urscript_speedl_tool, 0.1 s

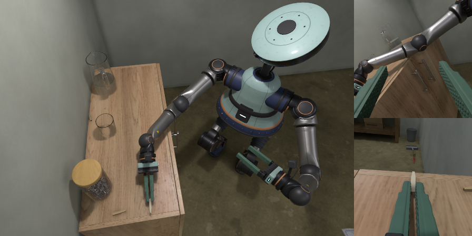R -97 894 267, 10 32 -94, -99 -1 -11, 7. L 280 787 414, -65 7 76, 71 40 58, 80. Camera 917, 1 80 59, 100 -1 0

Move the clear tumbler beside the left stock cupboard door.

speedl(in_tool([0.041, 0.061, 0.059, -0.67, 0.03, 0.20]), a=5) # right
rq_move(255) # right
speedl(in_tool([0.000, 0.000, 0.000, 0.00, 0.00, 0.00]), a=5) # left
rq_move(0) # left
